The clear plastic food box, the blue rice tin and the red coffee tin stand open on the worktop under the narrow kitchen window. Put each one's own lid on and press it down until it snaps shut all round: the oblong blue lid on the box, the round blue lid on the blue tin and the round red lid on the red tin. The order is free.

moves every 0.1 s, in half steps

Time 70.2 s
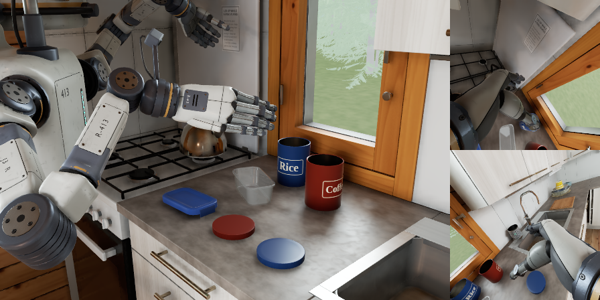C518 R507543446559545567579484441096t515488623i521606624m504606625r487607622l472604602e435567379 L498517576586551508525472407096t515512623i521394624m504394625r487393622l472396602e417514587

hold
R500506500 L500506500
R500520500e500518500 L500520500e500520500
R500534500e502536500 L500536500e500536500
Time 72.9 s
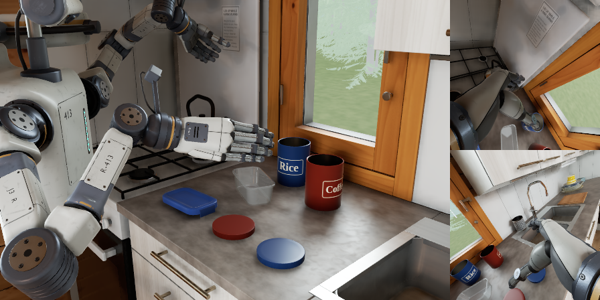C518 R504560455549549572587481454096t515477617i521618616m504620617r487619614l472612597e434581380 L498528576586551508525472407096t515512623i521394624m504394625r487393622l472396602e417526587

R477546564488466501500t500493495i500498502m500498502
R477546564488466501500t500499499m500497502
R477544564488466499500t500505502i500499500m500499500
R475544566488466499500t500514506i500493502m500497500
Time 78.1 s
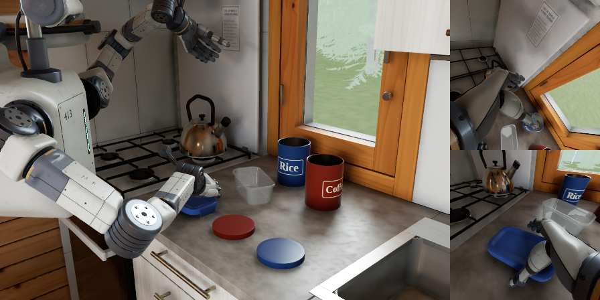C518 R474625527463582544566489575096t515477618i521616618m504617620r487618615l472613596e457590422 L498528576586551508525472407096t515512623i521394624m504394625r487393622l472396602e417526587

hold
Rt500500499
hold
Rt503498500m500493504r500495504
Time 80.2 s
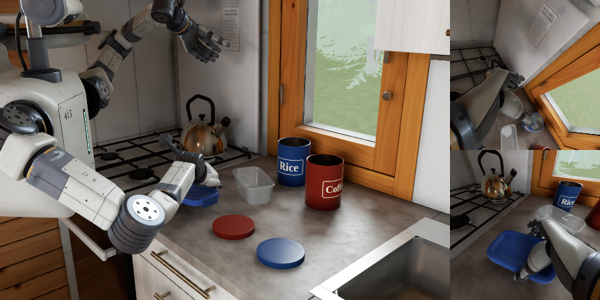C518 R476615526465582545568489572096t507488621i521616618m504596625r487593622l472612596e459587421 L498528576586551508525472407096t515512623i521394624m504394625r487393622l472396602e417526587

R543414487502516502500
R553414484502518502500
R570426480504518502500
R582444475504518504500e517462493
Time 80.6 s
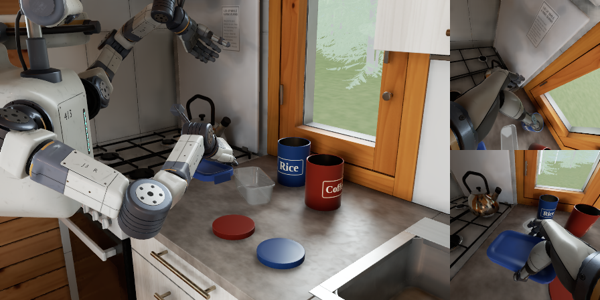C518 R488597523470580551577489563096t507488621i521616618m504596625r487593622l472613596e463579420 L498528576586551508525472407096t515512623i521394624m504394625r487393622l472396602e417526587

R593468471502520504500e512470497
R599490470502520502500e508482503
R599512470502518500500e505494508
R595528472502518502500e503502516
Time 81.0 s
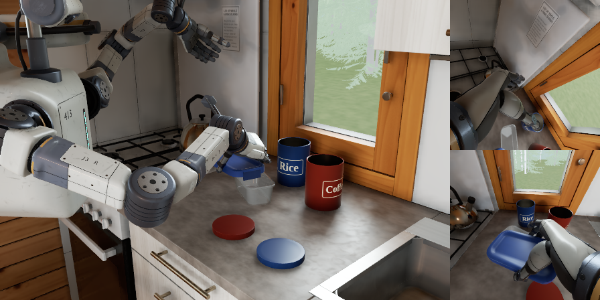C518 R509593517475579556585490551096t507488621i521616618m504596625r487593622l472613596e465574420 L498528576586551508525472407096t515512623i521394624m504394625r487393622l472396602e417526587

R584538473502518502500e501506518
R568540477502514500500e501506518
R553536484502512500500
R537528489500508500500
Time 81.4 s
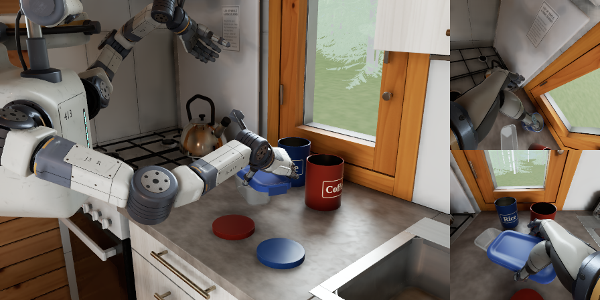C518 R526601512480577560591491541096t507488621i521616618m504596625r487593622l472613596e466575424 L498528576586551508525472407096t515512623i521394624m504394625r487393622l472396602e417526587

R519518493500504500500
R506506496
hold
hold
hold
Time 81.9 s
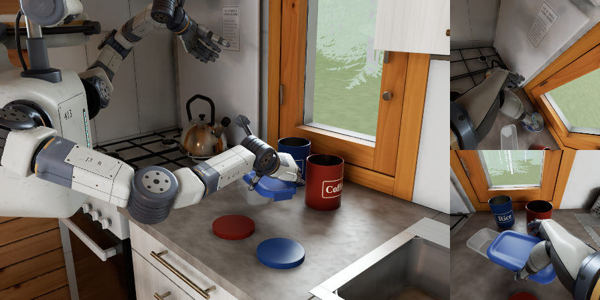C518 R528603511481577561591491539096t507488621i521616618m504596625r487593622l472613596e465576426 L498528576586551508525472407096t515512623i521394624m504394625r487393622l472396602e417526587

hold
hold
R496498526500502502500
R490496551500504504500
R484496573500506504500e508484545
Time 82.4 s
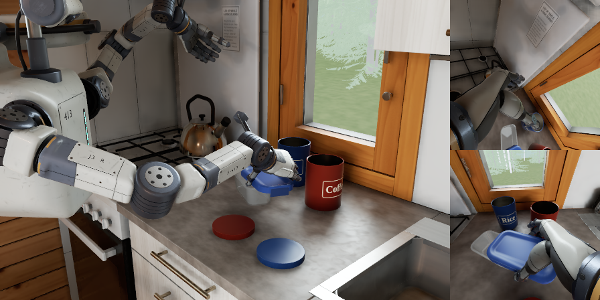C518 R527603519481577561592493538096t507488621i521616618m504596625r487593622l472613596e466575429 L498528576586551508525472407096t515512623i521394624m504394625r487393622l472396602e417526587

R481498583500508504500e512468549
R481498585502508506500e509462557
R482502579502508506500e505464561
R487514559e500476552
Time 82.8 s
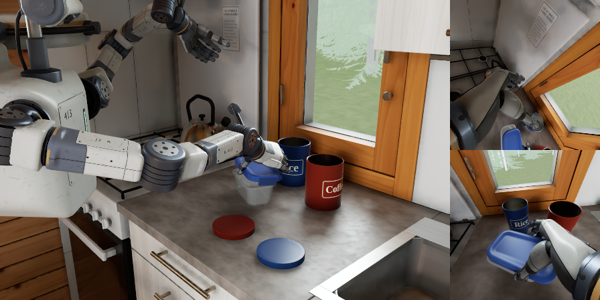C518 R522603536481576562595497532096t507488621i521616618m504596625r487593622l472613596e468568442 L498528576586551508525472407096t515512623i521394624m504394625r487393622l472396602e417526587

R491522541500502502500e495490542
R496522520e496502528
R499520508500500504500
R500514506
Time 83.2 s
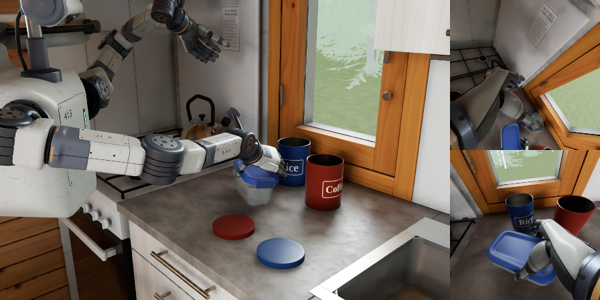C518 R522608540480576562595499532096t507488621i521616618m504596625r487593622l472613596e466568449 L498528576586551508525472407096t515512623i521394624m504394625r487393622l472396602e417526587

R497508510498500504500
R497504512
R497502512498500500500
R497504508
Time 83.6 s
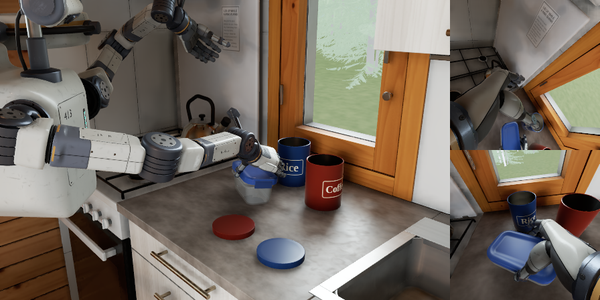C518 R521609543479576561595500532096t507488621i521616618m504596625r487593622l472613596e465568452 L498528576586551508525472407096t515512623i521394624m504394625r487393622l472396602e417526587

R498506502498500500500
R494506498
R488504497
R486504497
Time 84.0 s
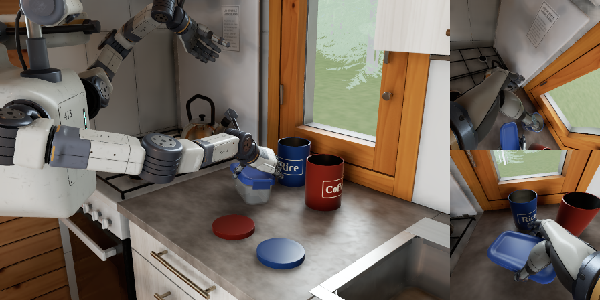C518 R519610542479577561595500532096t507488621i521616618m504596625r487593622l472613596e466568451 L498528576586551508525472407096t515512623i521394624m504394625r487393622l472396602e417526587

R488504497
R490504497500500494500
R494506498503500490500
R498506500503500490500
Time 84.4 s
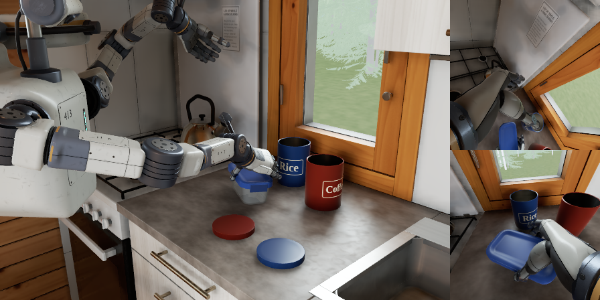C518 R518611542483577562595495532096t507488621i521616618m504596625r487593622l472613596e466569447 L498528576586551508525472407096t515512623i521394624m504394625r487393622l472396602e417526587

R498510500503500492500
R498510500503500492500
R500510498
R500508498500500498500
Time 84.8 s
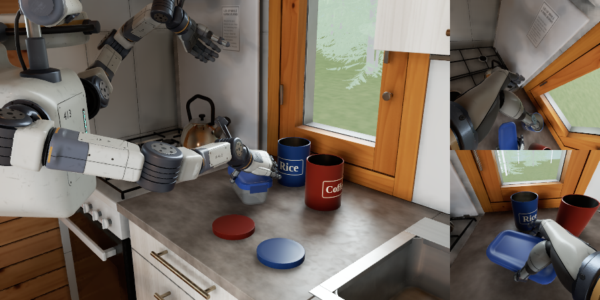C518 R518612542487577563594490532096t507487621i521616618m504595625r487593622l472613596e466570446 L497528576586551508525472407096t515512623i521394624m504394625r487393622l472396602e417526587

hold
hold
R502502500
R502496500
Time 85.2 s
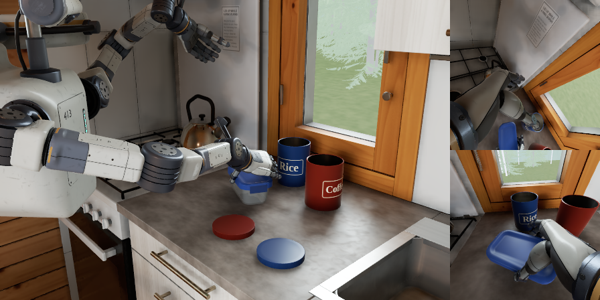C518 R518612542487577563594489532096t507487621i521616618m504595625r487593622l472613596e466570446 L497528576586551508525472407096t515512623i521394624m504394625r487393622l472396602e417526587

R502486500
R502476500
R502468500
R500468500
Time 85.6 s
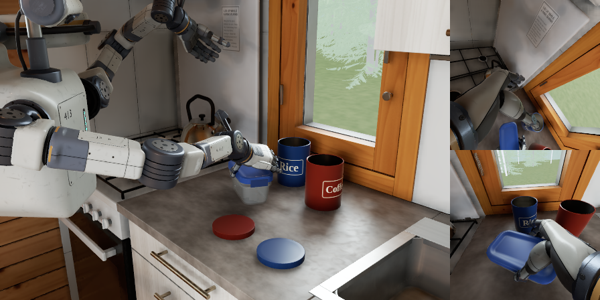C518 R518606542487577563594490532096t507487621i521616618m504595625r487593622l472613596e467568445 L498528576586551508525472407096t515512623i521394624m504394625r487393622l472396602e417526587

R500480500
hold
hold
hold
R505484490
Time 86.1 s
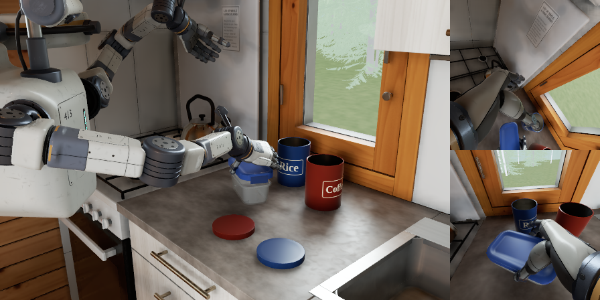C518 R518605542487577563594490532096t507487621i521616618m504595625r487593622l472613596e468567444 L498528576586551508525472407096t515512623i521394624m504394625r487393622l472396602e417526587

R512472477
R522478456
R529492440
R531502438
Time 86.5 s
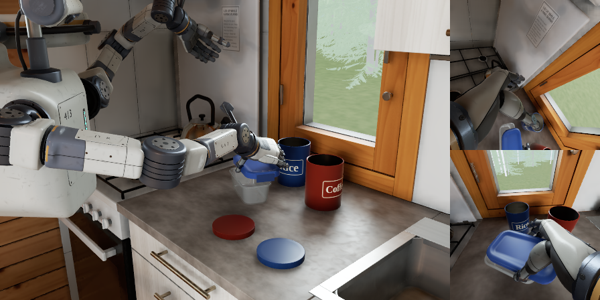C518 R522601533487577563594490532096t507487621i521616618m504595625r487593622l472613596e469565437 L498528576586551508525472407096t515512623i521394624m504394625r487393622l472396602e417526587

R529508442
R524510452
R517510463
R510506481
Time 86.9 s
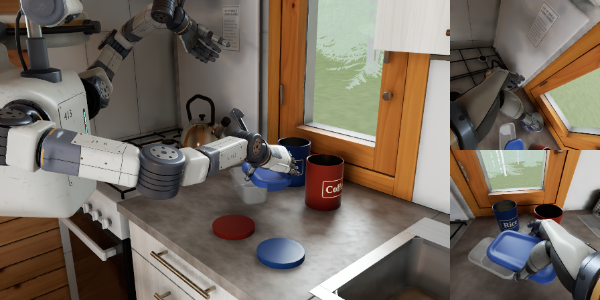C518 R527602523487577563594490532096t507487621i521616618m504595625r487593622l472613596e469567431 L498528576586551508525472407096t515512623i521394624m504394625r487393622l472396602e417526587

hold
hold
hold
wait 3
R493500517500500502500
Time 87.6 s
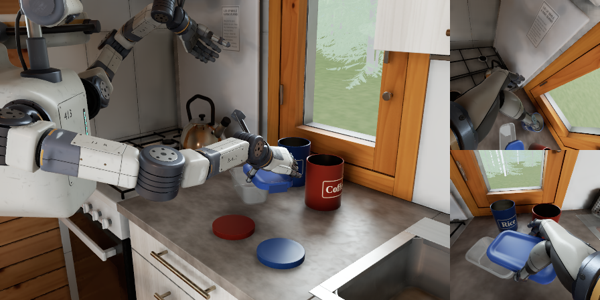C518 R528603522487577563594490532096t507487621i521616618m504595625r487593622l472613596e469567430 L498528576586551508525472407096t515512623i521394624m504394625r487393622l472396602e417526587

R485498537500500504500
R478498550500500506500e503488536
R475500558500500506500
R477502556500500506500
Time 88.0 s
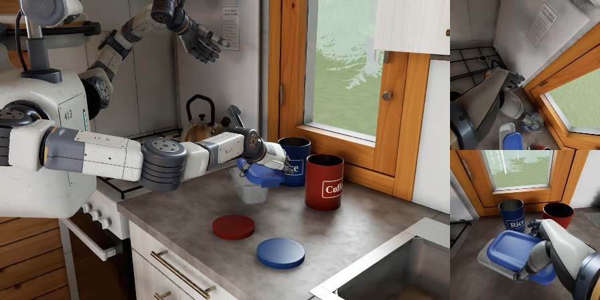C518 R524603532484576563595493532096t507487621i521616618m504595625r487593622l472613596e469566438 L498528576586551508525472407096t515512623i521394624m504394625r487393622l472396602e417526587

R478506552500500506500
R483514541
R488522527
R493522513500500502500
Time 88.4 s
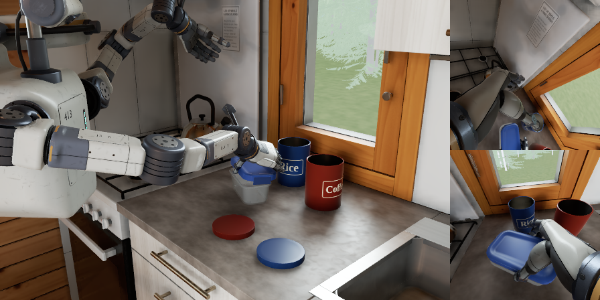C518 R519605541482576563595496532096t507487621i521616618m504595625r487593622l472613596e467567446 L498528576586551508525472407096t515512623i521394624m504394625r487393622l472396602e417526587

R498520506500502504500
R500514506500500504500
R499508510500500504500
R499504512498500502500
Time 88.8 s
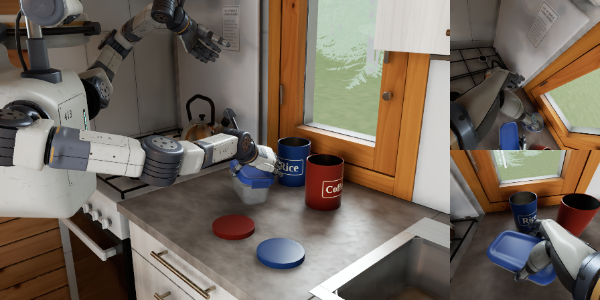C518 R519609543480576562595499532096t507487621i521616618m504595625r487593622l472613596e466568449 L498528576586551508525472407096t515512623i521394624m504394625r487393622l472396602e417526587

R497502512
R497504508498500500500
R496506502498500500500
R492506499498500500500
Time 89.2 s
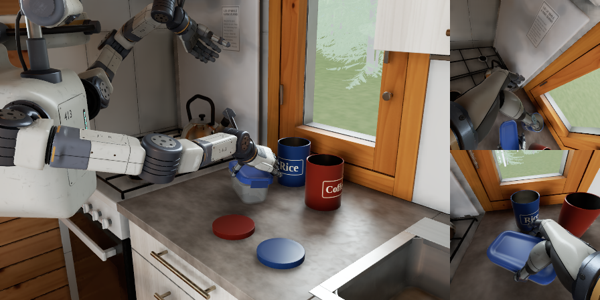C518 R518610544480576561595500532096t507487621i521616618m504595625r487593622l472613596e465568452 L498528576586551508525472407096t515512623i521394624m504394625r487393622l472396602e417526587

R490504497
R486504497
R486504497
R490506497500500496500
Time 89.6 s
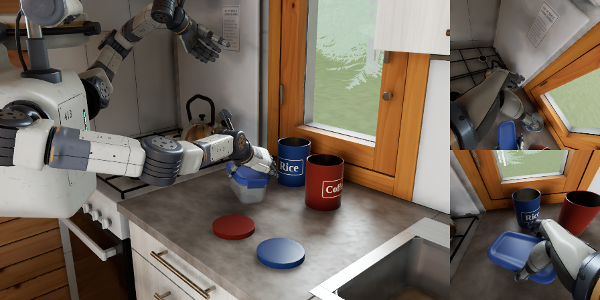C518 R516610544480577561595500532096t507487621i521616618m504595625r487593622l472613596e466569449 L498528576586551508525472407096t515512623i521394624m504394625r487393622l472396602e417526587

R494508498503500490500e503500484
R496510498503500490500
R498512498503500490500
R498514498
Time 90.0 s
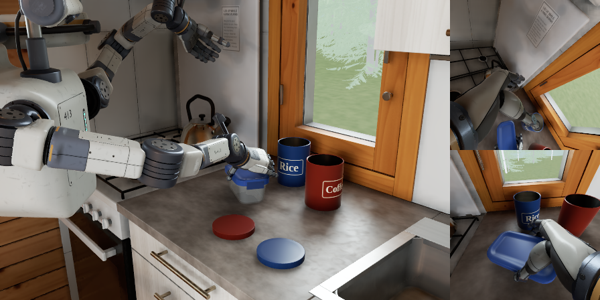C518 R515611544486577563594491532096t507487621i521616618m504595625r487593622l472613596e467569446 L497528576586551508525472407096t515512623i521394624m504394625r487393622l472396602e417526587

R500516498500500496500
hold
hold
hold
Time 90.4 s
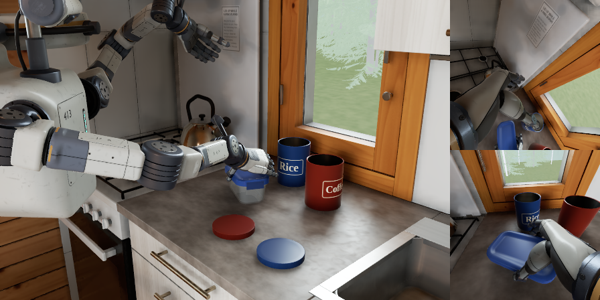C518 R515611543487577563594489532096t509487621i521616618m504595625r487593622l472613596e467569446 L497528576586551508525472407096t515512623i521394624m504394625r487393622l472396602e417526587

R500510500
R500504500
R502494500
R502482500
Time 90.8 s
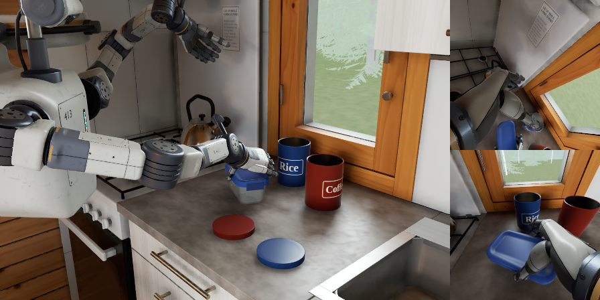C518 R515610543487577562594490532096t507488621i521616618m504595625r487593622l472613596e467569445 L498528576586551508525472407096t515512623i521394624m504394625r487393622l472396602e417526587

R502470500
R500468500
R500480500
R502492500
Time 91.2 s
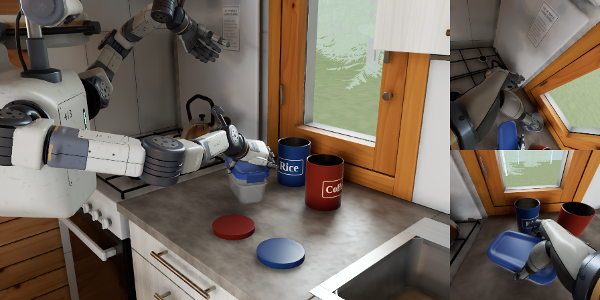C518 R515605543488577563594489532096t507488621i521616618m504595625r487593622l472613596e468567444 L498528576586551508525472407096t515512623i521394624m504394625r487393622l472396602e417526587

hold
hold
R505486488
R512472475
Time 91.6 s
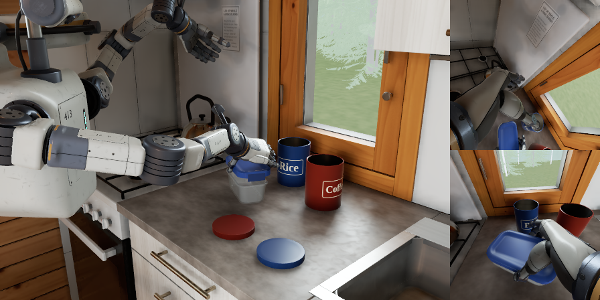C518 R516603542488577563594489532096t507488621i521616618m504595625r487593622l472613596e468566444 L498528576586551508525472407096t515512623i521394624m504394625r487393622l472396602e417526587

R522478456502502500500
R527490442e508490452
R529502436
R529508442500502500500
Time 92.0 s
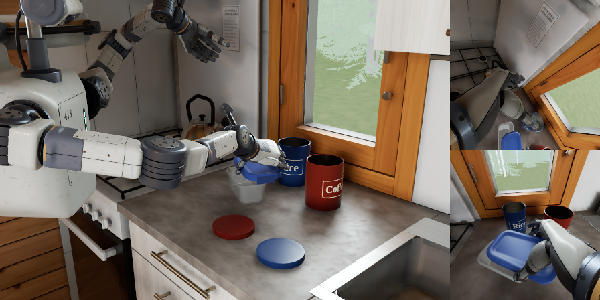C518 R522601530488576563595489530096t507488621i521616618m504595625r487593622l472613596e470564434 L498528576586551508525472407096t515512623i521394624m504394625r487393622l472396602e417526587

R524510450
R517508463
R508504481
R502502494
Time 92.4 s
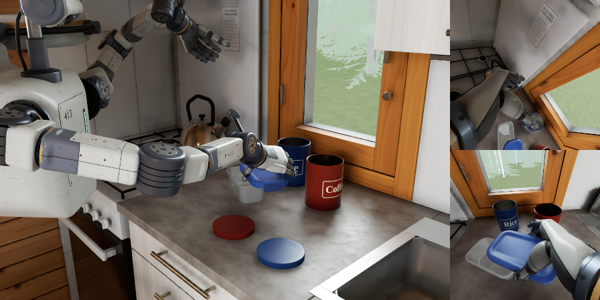C518 R525602523489576564595489530096t507488621i521616618m504595625r487593622l472613596e469565429 L498528576586551508525472407096t515512623i521394624m504394625r487393622l472396602e417526587

hold
hold
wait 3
R495498518500500502500
R485498537500500504500
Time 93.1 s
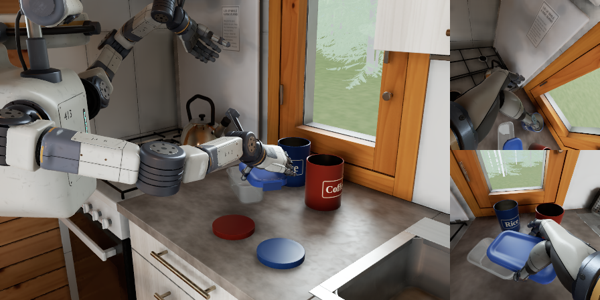C518 R524602526488576563595490530096t507488621i521616618m504595625r487593622l472613596e469565430 L498528576586551508525472407096t515512623i521394624m504394625r487393622l472396602e417526587

R480500553500500504500
R479502557502500506500
R477502558502498506500
R478506552500498506500e494498546
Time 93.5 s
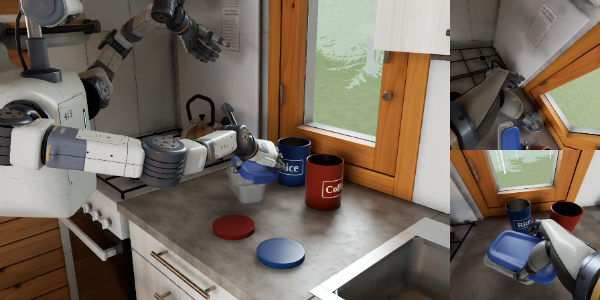C518 R519603538484575564595494531096t507488621i521616618m504595625r487593622l472613596e469565440 L498528576586551508525472407096t515512623i521394624m504394625r487393622l472396602e417526587

R483514539e495498536
R488520527
R495522514500500502500
R498522506
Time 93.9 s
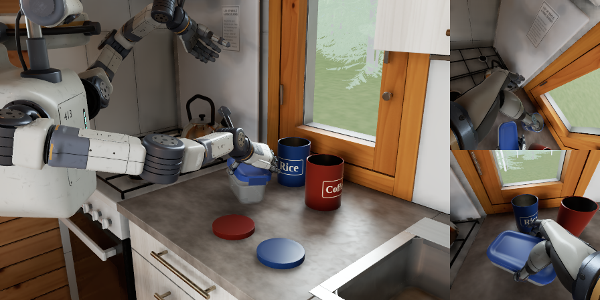C518 R517607543482576563595496531096t507488621i521616618m504595625r487593622l472613596e467566446 L498528576586551508525472407096t515512623i521394624m504394625r487393622l472396602e417526587

R500514506500500504500
R499508510
R497502512498500502500
R497502512
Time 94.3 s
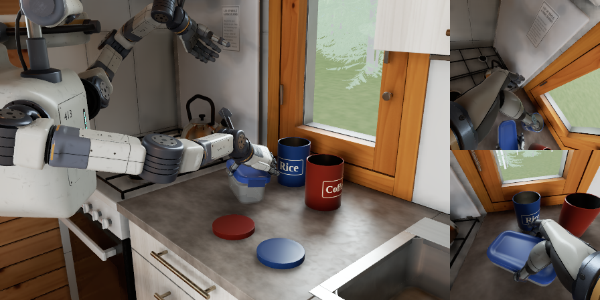C518 R517609545481576562595498531096t507488621i521616618m504595625r487593622l472613596e466567449 L498528576586551508525472407096t515512623i521394624m504394625r487393622l472396602e417526587

R497506508498500500500
R496508504498500500500
R494506498
R488502497
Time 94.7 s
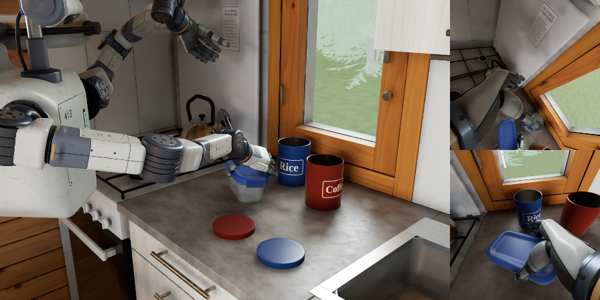C518 R515610545481576562595498531096t507488621i521616618m504595625r487593622l472613596e466567450 L498528576586551508525472407096t515512623i521394624m504394625r487393622l472396602e417526587

R486502495
R488504497
R492504497500500496500
R494506500503500492500
